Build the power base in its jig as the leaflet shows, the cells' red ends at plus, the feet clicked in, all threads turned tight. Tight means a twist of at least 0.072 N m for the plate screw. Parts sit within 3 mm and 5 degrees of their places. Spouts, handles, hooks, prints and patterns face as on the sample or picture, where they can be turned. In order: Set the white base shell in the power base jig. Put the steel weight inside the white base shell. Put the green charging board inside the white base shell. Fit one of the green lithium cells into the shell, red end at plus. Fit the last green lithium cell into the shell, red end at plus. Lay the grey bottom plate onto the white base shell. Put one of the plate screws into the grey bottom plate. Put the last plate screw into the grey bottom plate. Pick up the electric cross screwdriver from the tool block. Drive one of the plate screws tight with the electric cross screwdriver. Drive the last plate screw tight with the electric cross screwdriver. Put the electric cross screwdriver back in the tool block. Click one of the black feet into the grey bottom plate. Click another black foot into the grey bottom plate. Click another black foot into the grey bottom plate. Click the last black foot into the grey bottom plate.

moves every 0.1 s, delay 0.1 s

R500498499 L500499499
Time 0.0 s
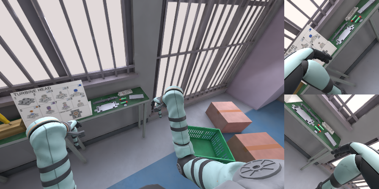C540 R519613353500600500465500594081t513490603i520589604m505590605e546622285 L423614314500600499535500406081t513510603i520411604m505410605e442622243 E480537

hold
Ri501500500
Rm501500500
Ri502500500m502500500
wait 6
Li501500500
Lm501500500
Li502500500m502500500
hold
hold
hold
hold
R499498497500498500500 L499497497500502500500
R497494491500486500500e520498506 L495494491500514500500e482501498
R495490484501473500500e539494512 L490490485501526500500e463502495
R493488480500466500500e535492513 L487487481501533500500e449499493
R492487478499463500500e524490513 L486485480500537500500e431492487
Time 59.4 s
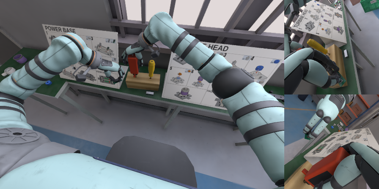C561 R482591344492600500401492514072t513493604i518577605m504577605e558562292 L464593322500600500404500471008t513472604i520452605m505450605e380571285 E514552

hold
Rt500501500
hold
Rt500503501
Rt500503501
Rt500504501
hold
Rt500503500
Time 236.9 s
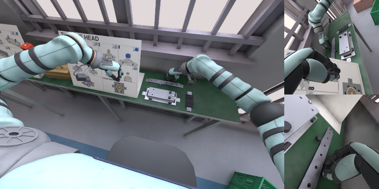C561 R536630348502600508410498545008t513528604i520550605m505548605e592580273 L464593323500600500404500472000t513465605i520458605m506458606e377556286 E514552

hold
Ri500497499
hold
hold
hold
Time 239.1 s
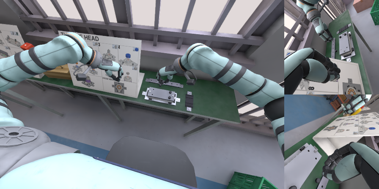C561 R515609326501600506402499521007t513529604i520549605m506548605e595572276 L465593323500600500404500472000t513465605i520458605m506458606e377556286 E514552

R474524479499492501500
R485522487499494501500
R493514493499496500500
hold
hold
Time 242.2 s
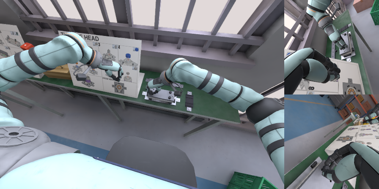C561 R506620320500600504401500511007t513529604i520549605m506548605e589579276 L465593323500600500404500472000t513465605i520458605m506458606e377556286 E514552

R500504499
Rt501506499m499495498
R501500499
R501500499
hold
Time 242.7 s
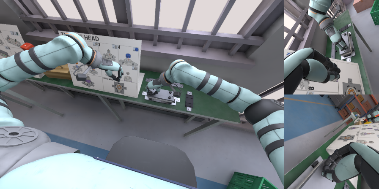C561 R506621320500600504401499511007t514528605i520549605m505546604e589580276 L465593323500600500404500472000t513465605i520458605m506458606e377556286 E514552

Rt500508498m500498499
hold
hold
hold
hold
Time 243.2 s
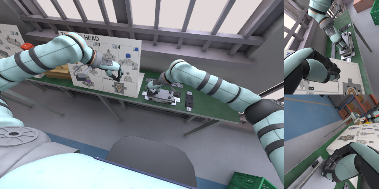C561 R506621320500600504401499511007t514528605i520549605m505546605e589580276 L465593323500600500404500472000t513465605i520458605m506457606e377556286 E514552

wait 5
Rt499508498
hold
hold
R500498499
R499496499
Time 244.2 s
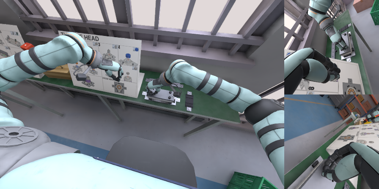C561 R506621320500600504401499512007t513528605i520549605m505547605e589580276 L465593323500600500404500472000t513465605i520458605m506458606e377556286 E514552

R499498499
R500501499i500496499m500496498
hold
hold
hold
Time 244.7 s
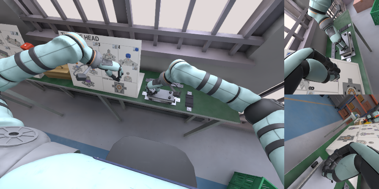C561 R506621320500600504401499511007t513528605i520548605m505547605e588580276 L465593323500600500404500472000t513465605i520458605m506458606e377556286 E514552

hold
hold
hold
hold
hold
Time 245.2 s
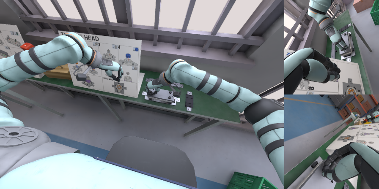C561 R506621320500600504401499511007t513528605i521548605m505547605e588580276 L465593323500600500404500472000t513465605i520458605m506458606e377556286 E514552

hold
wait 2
R501498499
R502497500
R502499500t501509497i499497499m500496499
R501501499
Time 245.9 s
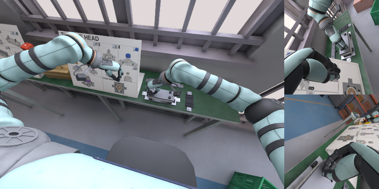C561 R506621320500600504401500511007t513529605i520548605m505547605e589579276 L465593323500600500404500472000t513465605i520458605m506457606e377556286 E514552

R501501499
hold
hold
hold
hold
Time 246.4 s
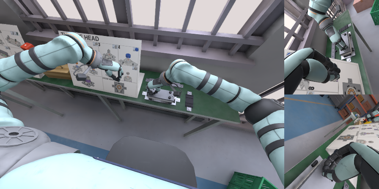C561 R506621321500600504401499511006t513529604i520548605m505547605e589579276 L465593323500600500404500472000t513465605i520458605m506458606e377556286 E514552

hold
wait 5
R500498498
R500496497
R500499497
R500502497
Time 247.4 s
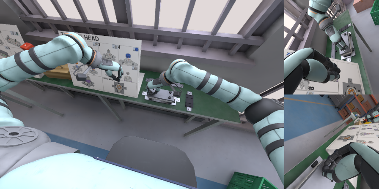C561 R506621320500600504401500511006t513529604i520548605m505547605e589579276 L465593323500600500404500472000t513465605i520458605m506458606e377556286 E514552

hold
hold
hold
hold
hold
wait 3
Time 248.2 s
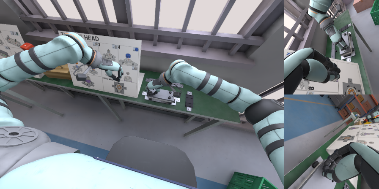C561 R506621320500600505401499512006t513529604i520548605m505547605e589580276 L465593323500600500404500472000t513465605i520458605m506457606e377556286 E514552

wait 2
R501498499
R502496499
R502498500t502507498
R501501500
R501502499
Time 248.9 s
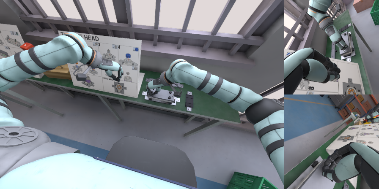C561 R506621320500600504401500512006t513529604i520549605m505546605e589579276 L465593323500600500404500472000t513465605i520458605m506458606e377556286 E514552

Ri499496499
Rm500499500
Rt501504499i498494498m500502501
hold
Rt500503500i500498500m500500499
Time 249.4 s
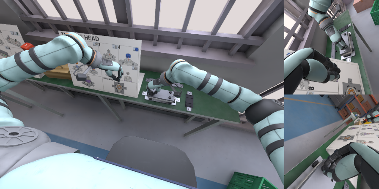C561 R506621320500600504401499511000t514534603i519547604m505544604e589579276 L465593323500600500404500472000t513465605i520458605m506458606e377556286 E514552

R501502499t500502500
hold
hold
hold
hold
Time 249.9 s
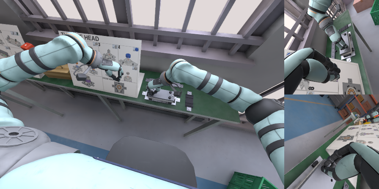C561 R506621320500600504401499512000t514535603i520547605m505544603e589579276 L465593323500600500404500472000t513465605i520458605m506458606e377556286 E514552

hold
hold
hold
Rt500502500i499498499m500499501
hold
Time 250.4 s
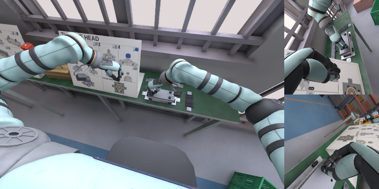C561 R506621320500600504401499511000t513535603i520547605m505544603e589579276 L465593323500600500404500472000t513465605i520458605m506458606e377556286 E514552

hold
hold
Rt501503499i500497499m500499500
hold
hold
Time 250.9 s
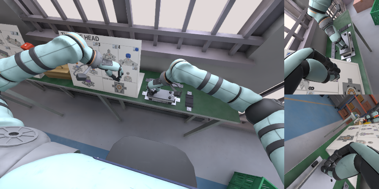C561 R506620320500600505401499511000t514535603i520546605m505543604e589579276 L465593323500600500404500472000t513465605i520458605m506457606e377556286 E514552

hold
hold
hold
Rt500504498m500499499
hold
hold
